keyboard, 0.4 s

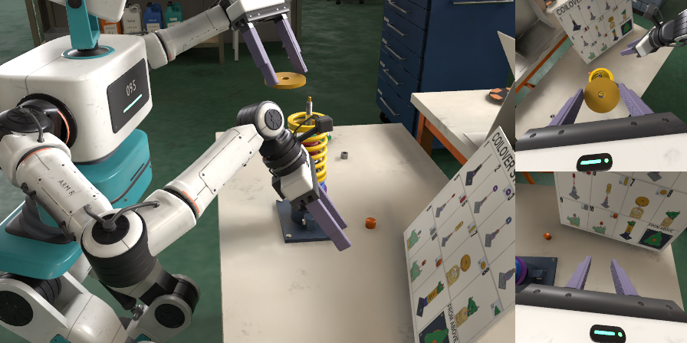R 138 547 805, 54 84 -1, -3 1 -100, 48. L 53 336 1077, 40 85 -35, -66 0 -75, 85. Base. Camera 670, -1 46 89, 100 2 0

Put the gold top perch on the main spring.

L> d22 f3 s18 x9
